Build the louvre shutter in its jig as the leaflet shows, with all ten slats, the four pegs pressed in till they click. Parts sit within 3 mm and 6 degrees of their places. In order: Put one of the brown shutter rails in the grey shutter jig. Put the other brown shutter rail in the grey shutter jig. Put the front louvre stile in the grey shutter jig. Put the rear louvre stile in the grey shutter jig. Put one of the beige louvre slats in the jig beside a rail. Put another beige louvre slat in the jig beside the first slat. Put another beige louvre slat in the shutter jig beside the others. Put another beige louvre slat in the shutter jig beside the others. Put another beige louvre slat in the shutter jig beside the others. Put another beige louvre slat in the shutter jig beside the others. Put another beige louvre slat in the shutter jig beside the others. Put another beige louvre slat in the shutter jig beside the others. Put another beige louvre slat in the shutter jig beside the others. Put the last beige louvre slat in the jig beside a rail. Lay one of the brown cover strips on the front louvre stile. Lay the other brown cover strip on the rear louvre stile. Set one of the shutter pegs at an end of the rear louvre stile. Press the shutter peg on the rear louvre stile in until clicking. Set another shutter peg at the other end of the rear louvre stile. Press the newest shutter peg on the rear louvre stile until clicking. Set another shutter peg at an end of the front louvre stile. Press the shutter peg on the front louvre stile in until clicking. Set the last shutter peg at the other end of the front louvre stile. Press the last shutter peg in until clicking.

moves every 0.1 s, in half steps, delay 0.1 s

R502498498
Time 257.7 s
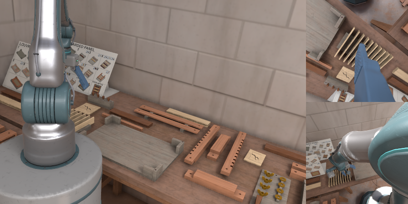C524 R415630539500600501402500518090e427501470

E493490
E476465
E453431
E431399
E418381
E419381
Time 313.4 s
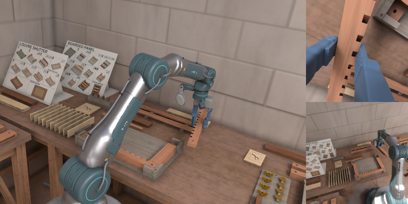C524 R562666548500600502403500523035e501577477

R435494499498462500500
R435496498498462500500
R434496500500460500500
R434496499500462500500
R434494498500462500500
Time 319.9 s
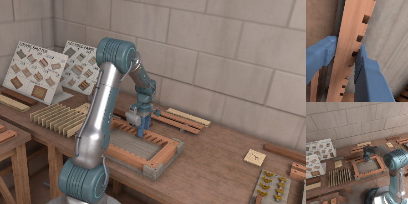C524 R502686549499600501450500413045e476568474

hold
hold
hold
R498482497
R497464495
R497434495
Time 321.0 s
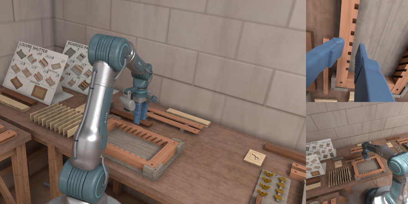C524 R493668549500600501435501424014e470564466

R434498509500540500500
R433498509500540500500
R434498508501540501500
R434500508500540503500
R435498508499540502500
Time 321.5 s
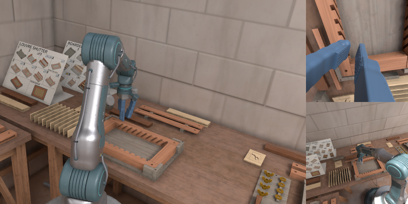C524 R476668552500600501412501452014e465563466

R436498508500540500500
R437498508502540501500
R435498508502540501500
R435498508499538502500
R435500509500538502500
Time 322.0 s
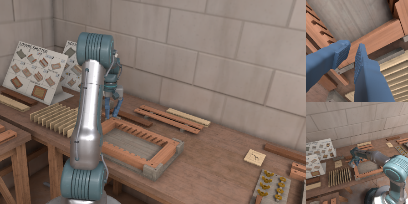C524 R461668554501600501402501483014e461564467

R436498507500540500500
R435496507502540500500
R436498508502540502500
R436500509500540502500
R437500510500540500500
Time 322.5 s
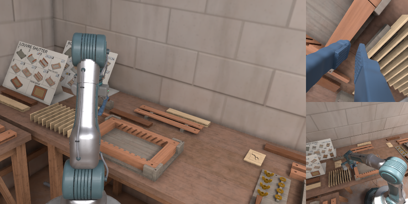C524 R442668557500600500403500522014e455565471

R436500508500538500500
R441518506501536502500
R451536506501532502500
R470548503501520502500
R487546500501508502500
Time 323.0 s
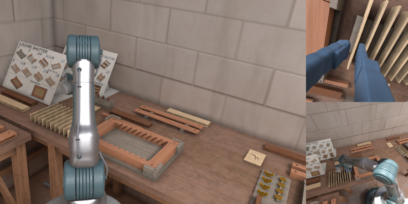C524 R428675559501600500413501549014e449569477

R498528497
R501508497
hold
hold
hold
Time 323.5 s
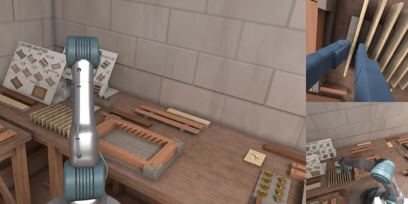C524 R428679559500600500413500550014e449569478

hold
R503498498
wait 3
R500498493502500499500
R499500487
R499504487
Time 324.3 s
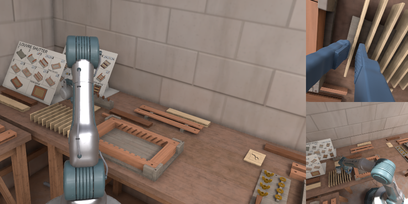C524 R428679558500600501413500550014e449569477

R500510496
R502522499
R502528499
R504526495
R504518495
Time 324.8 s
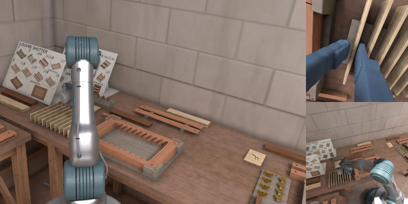C524 R428685557500600501413500550014e448570479

R504510495
hold
hold
R502496499502500499486
hold
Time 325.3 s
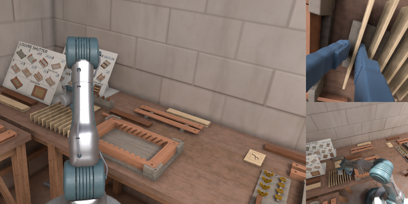C524 R428686557501600501413500550014e448570480

hold
hold
hold
hold
R501472497
R504444495501500502500
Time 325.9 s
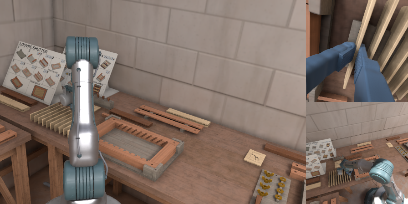C524 R428686557501600501413500550005e448570479

R524426486503500505500
R548430475505500509500
R573454463505500513500
R588482456507500517500
R596498454509500516500
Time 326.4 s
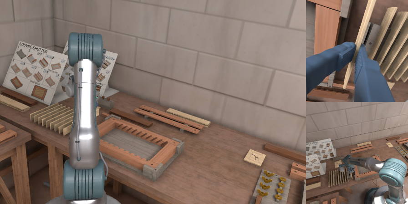C524 R439672552493600505414491550005e457563464

R598498453509500516500
R597496451509500516500
R597496451509500516500
R597496451509500516500
R597498451509500516500
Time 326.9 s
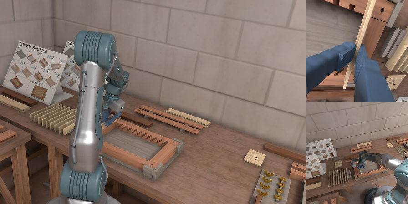C524 R465672540478596514416473548005e465559451

R597498451509500516500
R595498452509500516500
R595496452509500516500
R595498452509500516500
R596498451509500516500
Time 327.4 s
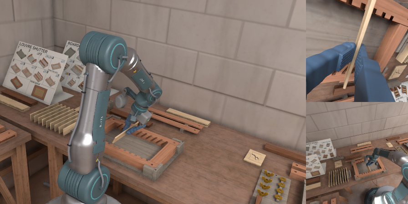C524 R490672528463590523422456545005e473559448

R596498451507500517500
R595498452507500517500
R596498453507500517500
R591498454508498514500
R584500458508498514500
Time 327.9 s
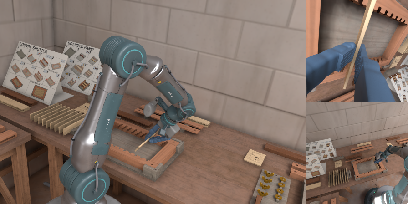C524 R515671516450581531430441540005e489563450

R559512470504500511500
R534522483501500506500
R512518493
R502506496
hold
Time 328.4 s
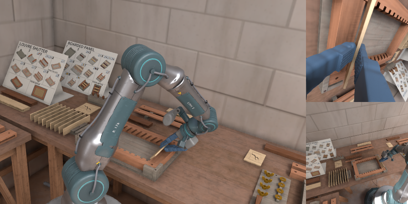C524 R527675511445576534434435538005e498567452

hold
hold
hold
R496498500
hold
hold
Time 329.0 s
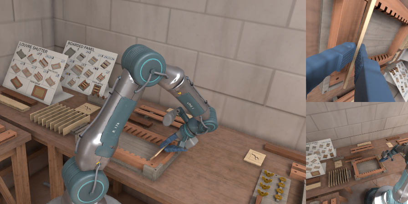C524 R526675511445576533434436538005e498567452

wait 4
R489504502499500503500
R480512505500498504500
R481516507500498504500
R487512505499498503500
R493506504
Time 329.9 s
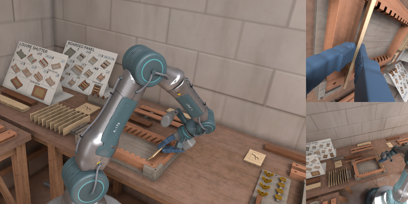C524 R524677512443575533435434538005e500568454

R496502505500500500500
R495502503502502499500
R492504502503504498500
R494502501
hold
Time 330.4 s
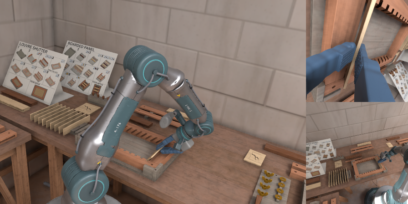C524 R522679513443575534435434538005e499568454

R497498499
hold
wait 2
R499498498502500499510
R499498498502500499503
hold
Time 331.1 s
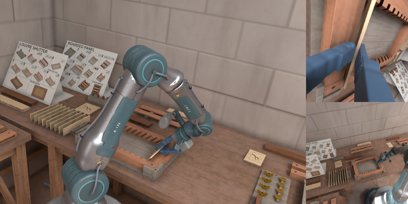C524 R522679513443575535435434537006e499568454

hold
hold
hold
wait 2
R504474495
R502452496499500498507
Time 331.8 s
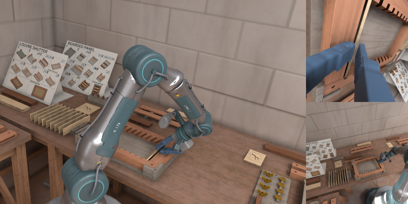C524 R523678513443575535435434537008e499567454

R471454510496500493500
R431474529492500486500
R408492540491500484500
R404500542491500484500
R405506544491500484500
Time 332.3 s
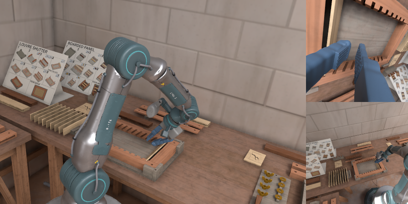C524 R507672520452583529429444542014e483562451

R404506545490500483500
R402504546492500482500
R402504546493500483500
R402506543491500484500
R403506545491500484500
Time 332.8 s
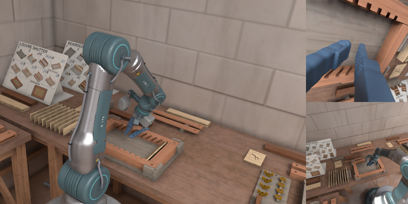C524 R482674532465591521421459546014e470559450

R403504545493500483500
R403504545493500483500
R403504545492500486500
R404506546492500486500
R404506546491500484500
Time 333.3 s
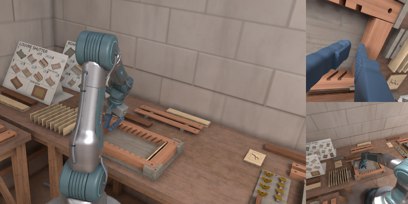C524 R460676542478597514416474548014e465560455

R404504546491500484500
R403504544491500484500
R405506543492500486500
R407506542492500486500
R415504540494500485500
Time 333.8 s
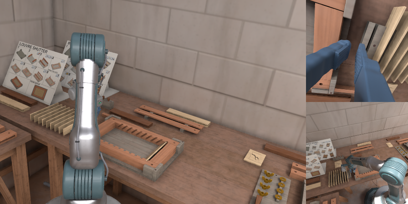C524 R432678556494600504414493550014e452566472

R433502532496500489500
R454500520497500495500
R478498510499500498500
hold
hold
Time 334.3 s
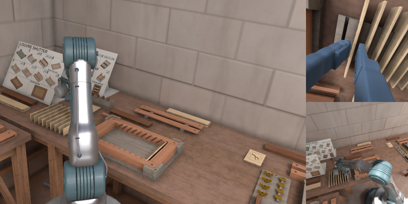C524 R421678561501600501414500550014e446571479

hold
R501498497
hold
R502498496
hold
hold
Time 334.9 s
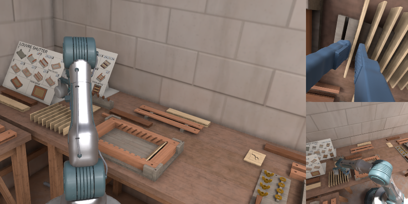C524 R421679561500600502414499550014e446570479

hold
R503502498498500501500
R503510498
R502524499
R501532497
R502528496
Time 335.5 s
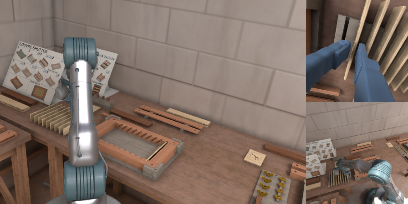C524 R422682561500600501414500550014e446572482

R506520494
hold
R503502498
hold
R502498499501500502486
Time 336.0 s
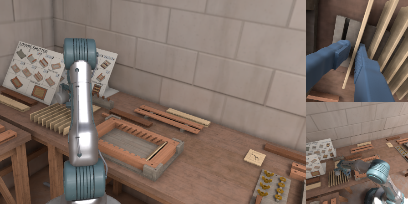C524 R422686560500600501414500550014e446572483

R501496497
hold
hold
hold
hold
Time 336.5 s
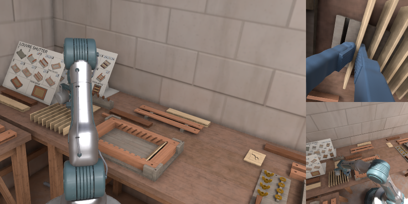C524 R422686560499600501413499550005e446572482

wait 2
R501472497
R506444494
R524426486502500503500
R548430475505500509500
R574454464507500512500
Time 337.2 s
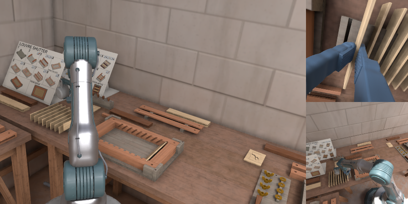C524 R425676559498600502413497550005e450567474

R590482455509500516500
R596496454509500516500
R598496453509500516500
R597496453509500516500
R597498451509500516500
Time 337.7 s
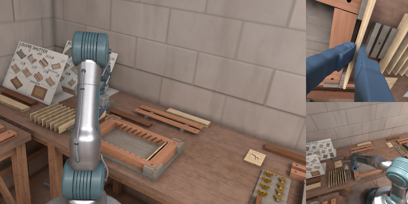C524 R449672548483598511415480549005e461561458

R597498451509500516500
R597496451509500516500
R595496452509500516500
R595496452508500514500
R597498453508500514500
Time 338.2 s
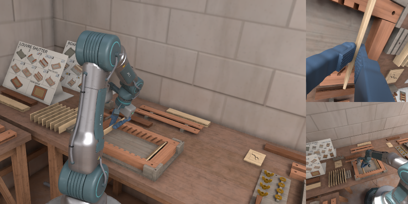C524 R474672536468593520420463547005e468559449

R597498453509500516500
R595498452509500516500
R595498452507500517500
R596498451506500515500
R594498452509500516500
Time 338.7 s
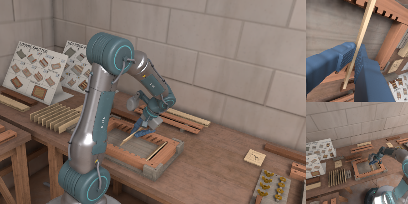C524 R499671524455585528427447543005e479561450

R591496453508500514500
R584500457506500515500
R561512469503498510500
R534524482501498506500
R512518493
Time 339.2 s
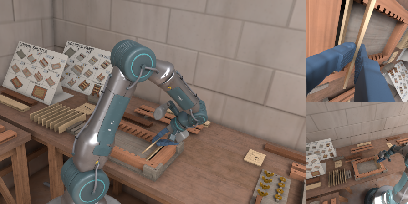C524 R520673514445577533433436539005e494565452

R501506497500500500500
hold
hold
hold
hold
R497498499
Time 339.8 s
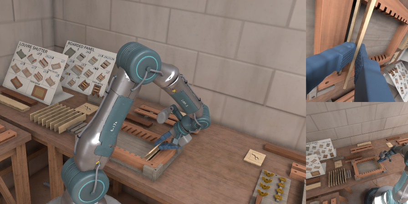C524 R521674514445577533434436539005e495565452

hold
hold
R497496499
hold
hold
R497498499
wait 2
R489508502499498503500
R481516507499496505500
R482518508
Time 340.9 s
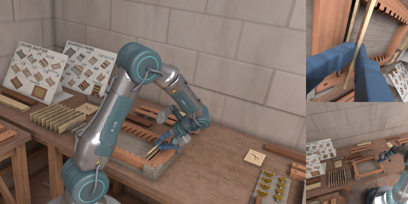C524 R519676515443576532434435538005e496566454

R487512505499498503500
R492506502501500502500
R496502505
R496502505502502499500
R493504504503504496500
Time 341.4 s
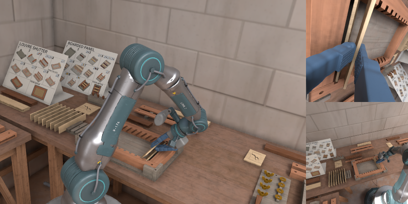C524 R517679516442575532435434537005e497567456

R495504503
hold
hold
R499498498
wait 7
R497498499500500500510
R497498499500500500503
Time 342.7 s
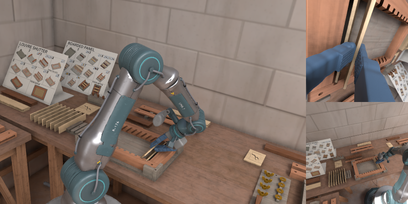C524 R516679517443575534435434538005e496567455

hold
hold
hold
hold
hold
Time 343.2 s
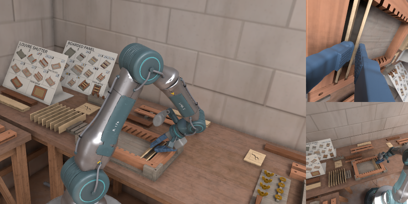C524 R516679517443575534435434538008e496567455

hold
R504472495
R504450495499500498506
R474454511498500492500
R434474529493500488500
R409492542491500484500
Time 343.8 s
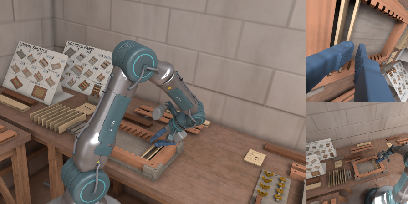C524 R513672518446577533433437539012e491564453

R402500543490500483500
R402506543493500483500
R403506545493500483500
R403506544491500484500
R401504545491500484500
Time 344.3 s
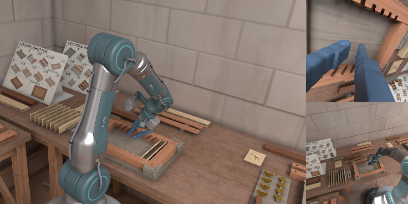C524 R486673531460588524424453544014e473560451

R401504545491500484500
R403504544493500483500
R403506544493500483500
R404506546493500483500
R404504546492502486500
